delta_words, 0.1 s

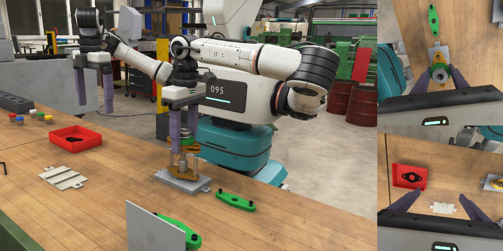R -289 241 905, 0 100 0, 79 0 -61, 128. L -6 306 748, 0 100 0, -62 0 -79, 58. Base. Camera 418, 1 32 95, 100 -2 0

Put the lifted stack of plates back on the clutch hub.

R right 0 L down 3 away 1 tipaway 0 close 10
